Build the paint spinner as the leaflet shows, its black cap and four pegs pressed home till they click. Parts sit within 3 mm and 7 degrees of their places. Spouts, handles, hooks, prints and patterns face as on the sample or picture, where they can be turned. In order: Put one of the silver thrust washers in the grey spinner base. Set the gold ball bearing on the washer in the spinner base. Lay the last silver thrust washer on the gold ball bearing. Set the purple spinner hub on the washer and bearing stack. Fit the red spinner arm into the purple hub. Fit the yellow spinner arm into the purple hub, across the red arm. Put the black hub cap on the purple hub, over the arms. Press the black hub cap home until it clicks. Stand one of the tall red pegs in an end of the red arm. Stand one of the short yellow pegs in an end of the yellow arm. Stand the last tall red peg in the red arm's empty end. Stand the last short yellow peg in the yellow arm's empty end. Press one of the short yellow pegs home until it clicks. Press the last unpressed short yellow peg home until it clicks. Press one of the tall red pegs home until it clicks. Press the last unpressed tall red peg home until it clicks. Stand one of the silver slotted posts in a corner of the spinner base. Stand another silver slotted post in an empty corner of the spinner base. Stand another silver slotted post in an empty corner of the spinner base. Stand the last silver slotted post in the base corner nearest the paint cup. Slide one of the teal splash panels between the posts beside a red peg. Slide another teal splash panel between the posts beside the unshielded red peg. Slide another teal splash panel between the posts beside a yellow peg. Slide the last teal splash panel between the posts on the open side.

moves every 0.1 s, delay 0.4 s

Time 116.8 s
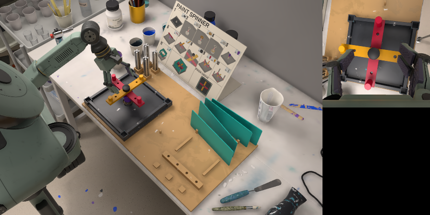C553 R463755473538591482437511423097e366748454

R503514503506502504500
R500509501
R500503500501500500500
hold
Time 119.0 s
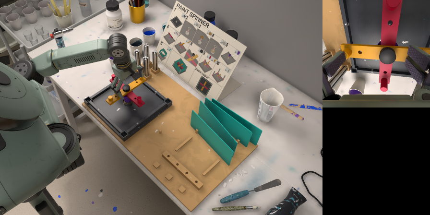C553 R468766478510599509428513432120e376729459

hold
R500499500
hold
R500499500
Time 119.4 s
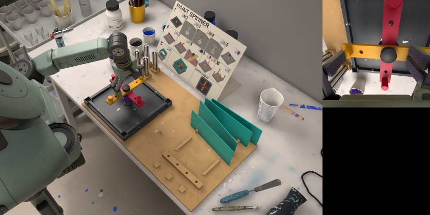C553 R468765478510599509428513432120e376728459

R499496500
R498493499499500501500
R495492495496500504500e502483497
R491493492494500507500e503474494
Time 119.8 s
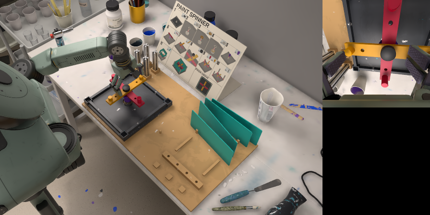C553 R468763478510599510428514432120e376727458

R487496489492500509500e504477495
R485500487490500510500
R487503487490500510500
R489506489492500508500
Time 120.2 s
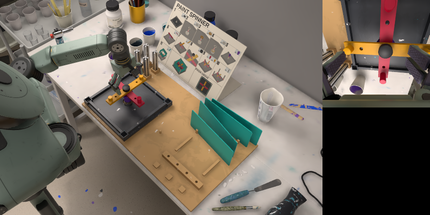C553 R467760477507600506428509431120e377724458

R493508493496500505500
R496509497498500503500
R499507499
hold
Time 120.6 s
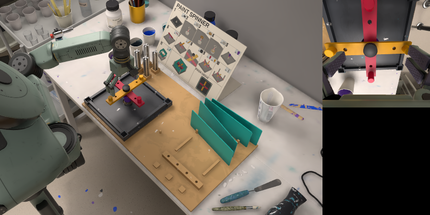C553 R461761472494600493428491431120e379718457

hold
hold
R500503500
R500506500
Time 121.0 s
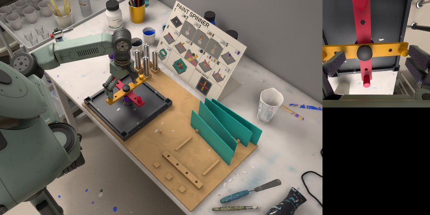C553 R460764471490599490428486432120e379719458

R500508500e498499499
R500509500e497495497
R500510500e497493496
R500512500e498495497
R499515500e497499498
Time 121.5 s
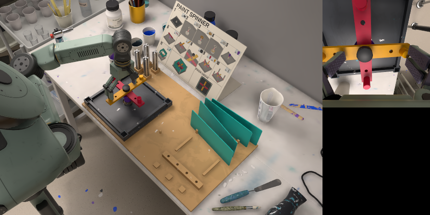C553 R460765470490599490428486432120e379719458

R499517499
R499518499
hold
R499519500
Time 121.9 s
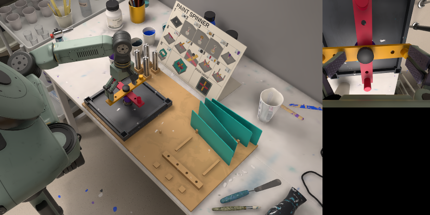C553 R460766471491599491428487432120e379716456

R499517500
R500512500
R500505500
R500497500
R500490500
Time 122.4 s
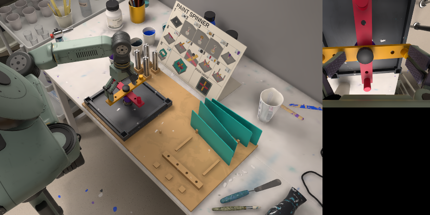C553 R460766470491599492428488431120e378716456

R500490500500501500500
hold
hold
R500500500
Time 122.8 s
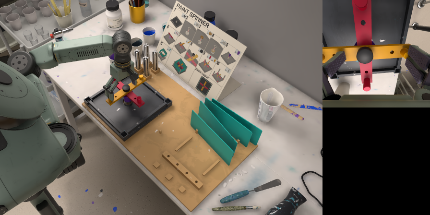C553 R460765471490599491428487432120e378715456

R500499500500499500500
R500495500500498500500
R501490500500495500500
R502488500499488500500
R503490500499480501500
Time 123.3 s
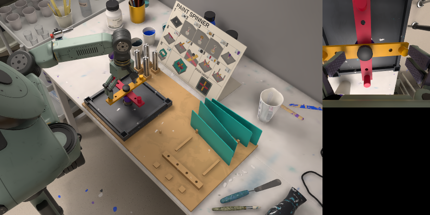C553 R460763471490599491428487432120e379714456

R505493500499473501500
R506495500499470501500e501496499
R505498499498469500500e499505502
R505500499498468500500e498502500
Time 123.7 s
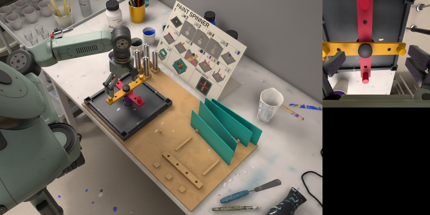C553 R461760471491599490434487426120e379712455

R506500500498468500500
R506500500498469500500e497500498
R505502500498469500500e495508501
R505503500498468500500e493504498
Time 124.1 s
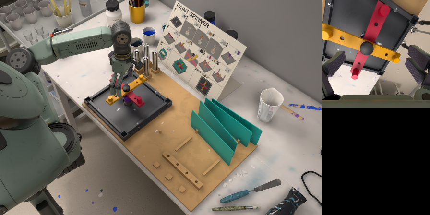C553 R463758470495599485469484406120e380710454

R506504499499468499500e493505498
R506505499499469499500e492510500
R505508500499472499500
R505510501498475499500
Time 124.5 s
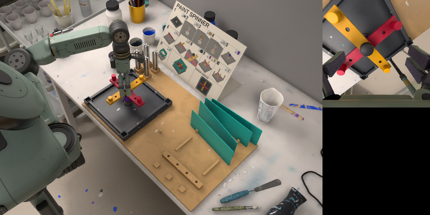C553 R465758470503598482513481403120e378711454

R503512500499483499500
R501512500500491500500
R500508500500497500500
hold
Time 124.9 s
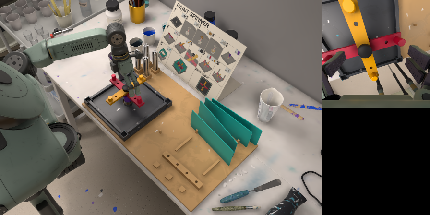C553 R467760470511598483554480418120e375713453

hold
R500500500
R500501500
R500504500
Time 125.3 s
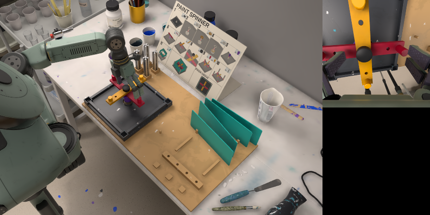C553 R468764470514598484566479428120e374713452

R500507499501500500500
R500508499
R500508499
R500509500
R501512500
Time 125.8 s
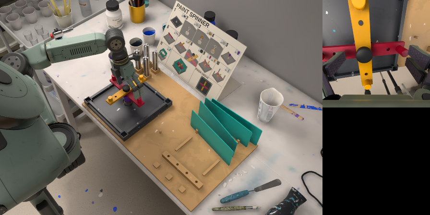C553 R468765470515598484566478428120e373713452

R501515499
R501517499
R501518499
hold
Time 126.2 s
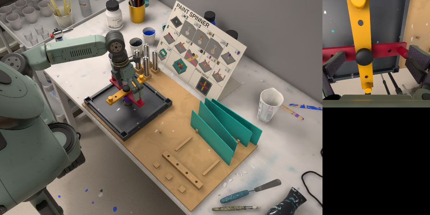C553 R468767470515598485566479428120e373714452

R501519499
R501517499
R501512499
R501505500
R500497500
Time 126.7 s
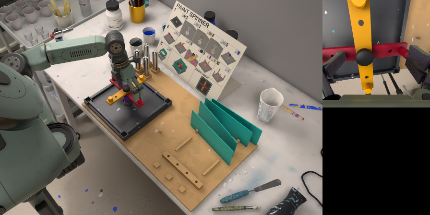C553 R468767470515598486566480428120e373714452

R500491500
R500490500
R500494500
hold
hold
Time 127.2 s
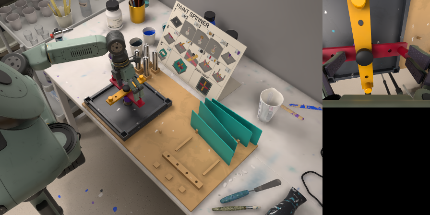C553 R468767470514598485566480428120e373714452

R500496500500500501500e500501501
R499492501501500502500e502503503
R497491504504500504500e504503504
R494493507507500506500e505496501
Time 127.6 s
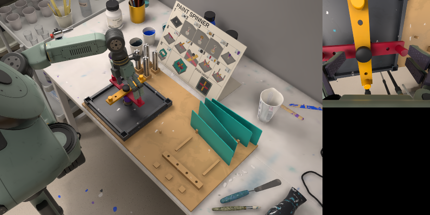C553 R468764470515598485566479428120e373713452

R491495510510500509500e507487498
R490497511512500511500e508487499
R489500512513500512500e509494503
R489502511512500511500e508495502
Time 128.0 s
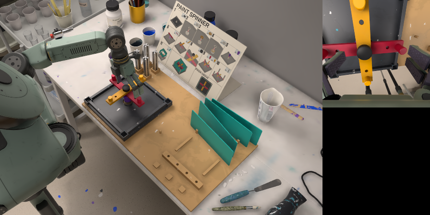C553 R468762471512598487567482428120e374714453

R490504510511500510500e508500504
R493506508509500508500e507506506
R496509506506500506500e506508507
R497510503
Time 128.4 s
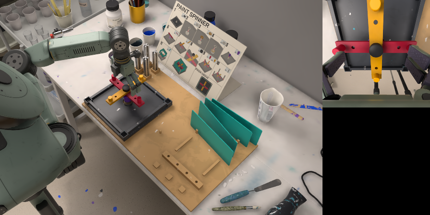C553 R464760475498600503568503427120e377710453

R499506501501500501500
R500503500
hold
hold
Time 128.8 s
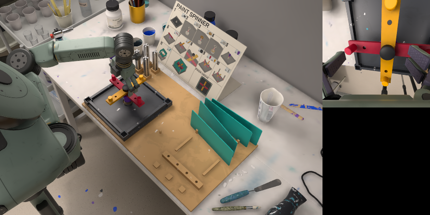C553 R460763479486598515566521428120e380711455

R500503500
R500506500
R500509500499500499500
R500509500
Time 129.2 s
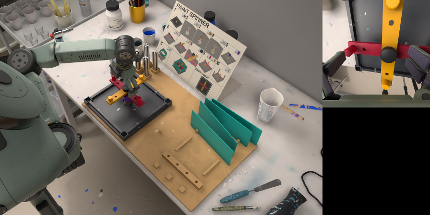C553 R460765479485598516566522428120e380712455

R499509500
R499512500
R499515501
R499517502
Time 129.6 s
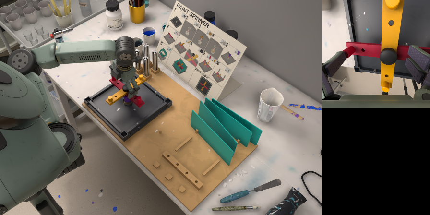C553 R460767479485598516566521428120e380713456

R499518502
hold
R499519502
R499518502
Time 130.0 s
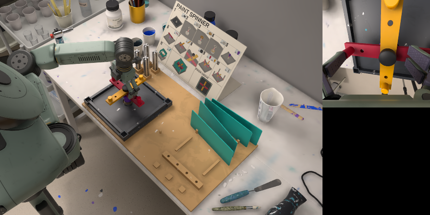C553 R460767479487598516567520428120e379714456

R499512501
R499505501
R499497501
R500491500
R500490500
hold
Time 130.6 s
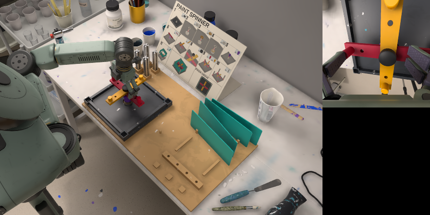C553 R460767479487598515566520428120e379714456

R500499500
hold
R500499500
R500495501
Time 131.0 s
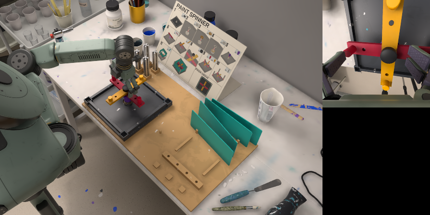C553 R460765479486598515566521428120e380712455

R502490503
R508484511500500497500
R514480521500500495460
R520480531500501493460
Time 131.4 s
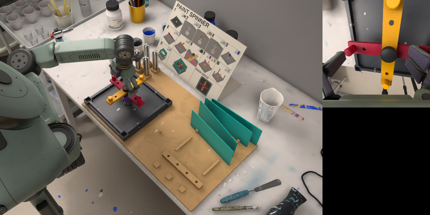C553 R460764479486598515566521428120e380712455

R525482538500501492460
R528485541500501490460
R527487541500500490460
R528489542500500490460
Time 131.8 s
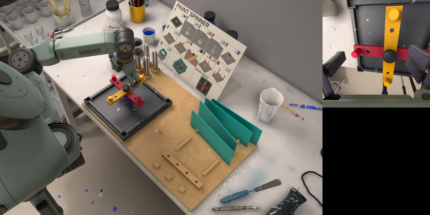C553 R463758483490598515567518428120e382710456

R527492541501500490460
R524499535501500491460
R517505526501500493460
R510510515
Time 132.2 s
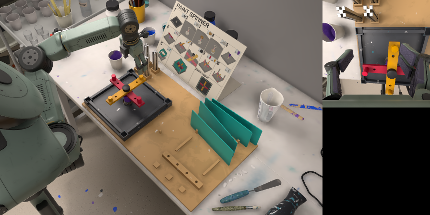C553 R474751499502599514568509427091e390712460

R504511507
R501507501
hold
hold
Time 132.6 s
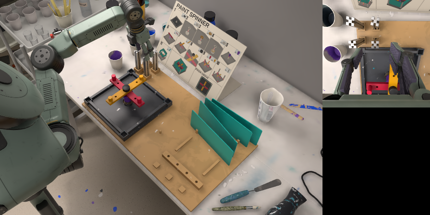C553 R483750513514598514569501427054e398716464

hold
R500507500500501500500
R500514500500503499500
R500522500500503499500
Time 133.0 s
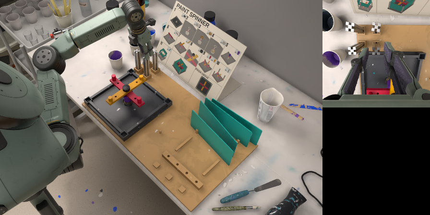C553 R484753515515598515569500427033e398718465

R500526500500502500500
R500524500
R500519500
R500511500
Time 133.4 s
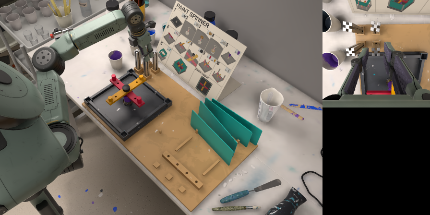C553 R484757515516598514567500426033e397719465

R500505500500500500478
hold
hold
hold
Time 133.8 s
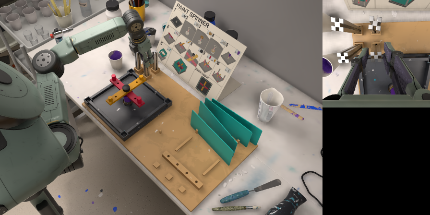C553 R484766515516598514566500425033e396724466

hold
hold
hold
hold
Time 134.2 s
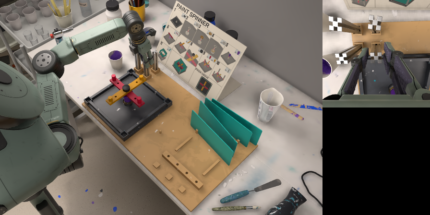C553 R484766515516598514566500425032e395724466

hold
hold
R500499500
R500492500
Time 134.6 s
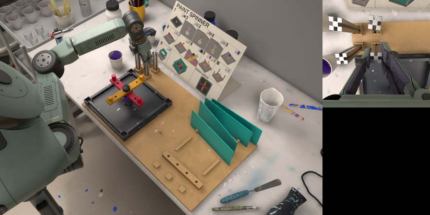C553 R484766515516598514566500425020e395724466

R500483500
R500469500
R500458499500501500500
R500449498
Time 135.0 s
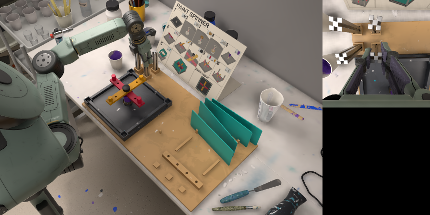C553 R484766515516598514566500425019e395724466

R499446495500502500500
R495451483500509500500
R492462468500517500500
R488475456500523500500
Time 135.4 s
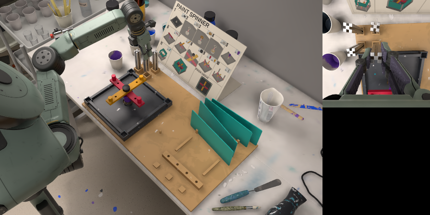C553 R484752515516598514566500424019e398719465

R486486448500527500500e475505495
R485496443499530500500
R484502441499531501500
R484506441499531501500
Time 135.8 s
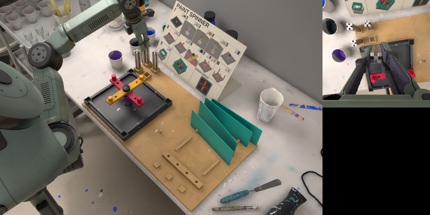C553 R482734506518598512553500415019e398710462

R485508442499530501500e476505491
R485510442498530500500e476504490
R485511442499530500500e479503490
R485514443499530500500e481505491
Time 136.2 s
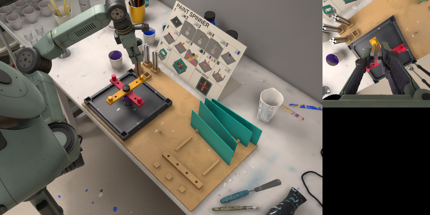C553 R476732483521598504514501401019e387713459

R485517444499529501500e486510496
R485521444498529501500e489516500
R486525447499528501500e488510497
R488531456499523500500e489511496
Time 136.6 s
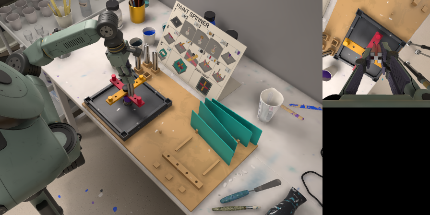C553 R470736459521598496472502404019e377715455

R491533466499518500500e492515500
R494529480498511500500
R498521491499505500500
R499512497
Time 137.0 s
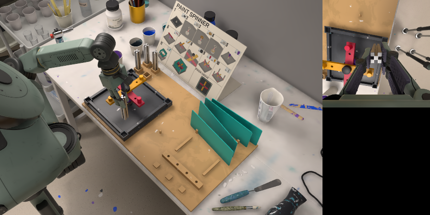C553 R464745437516598488437501422019e372719454

R500504499
hold
hold
R501502501
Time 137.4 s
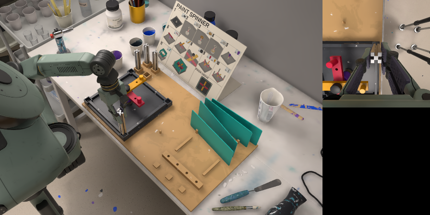C553 R462755430514598485427500432019e370725454

R501505501500499500500
R501506500
R500505500
R500504500
R500506500
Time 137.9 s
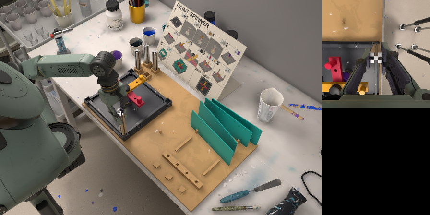C553 R463756430515598485427500431019e370726454

R500510500
R500513500
R500510500
hold
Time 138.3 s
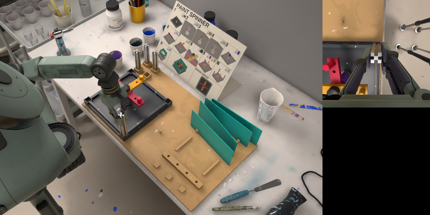C553 R463758430515598485428500431019e369727454

hold
hold
R500501500500500500511
hold
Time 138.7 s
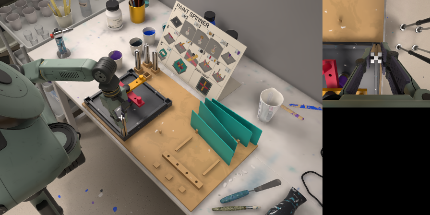C553 R463763430515598485428500431019e369729454

hold
hold
hold
hold
R500496500
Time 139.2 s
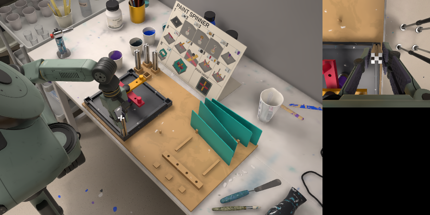C553 R463763430515598485428500431028e369729454

R500490500
R500482500
R500474500
R501472507
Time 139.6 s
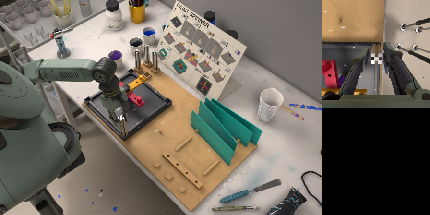C553 R463763430515598485428500431030e369729454

R502478517501500501500
R504486531e505490500
R506491544502500502500e503480495
R506494553503500502500e505482497
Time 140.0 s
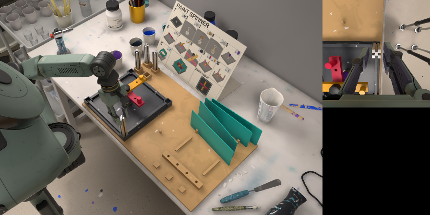C553 R463754430515598485428500431030e370726454

R506496555503500502500e511491503
R507497557503500502500
R507499557503500503500
R507499558504500503500
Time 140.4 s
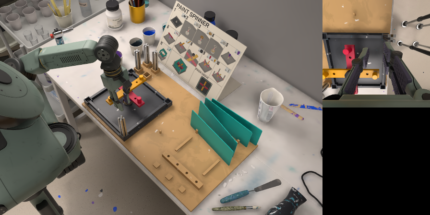C553 R465748445512598487428500431030e372720454

R507500557504500503500
R508500558504500502500
R508501558504500502500
R507502557504500502500
